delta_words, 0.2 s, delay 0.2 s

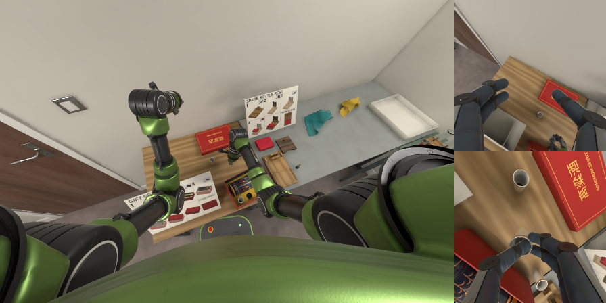R 22 866 419, -10 96 25, 12 -24 96, 0, tips 0 -7 144, 12 5 146, -12 6 146. L -249 486 448, -40 82 40, 71 0 71, 70, tips 0 44 145, 12 -43 146, -12 -42 147. Base. Camera 1783, 0 88 47, 100 0 0

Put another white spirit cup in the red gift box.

R right 62 up 25 near 10 tipaway 11 ccw 34 tipright 2t500511495i500492496m500492496 L right 0 open 1t500500500i500500500m500500500 B500500500
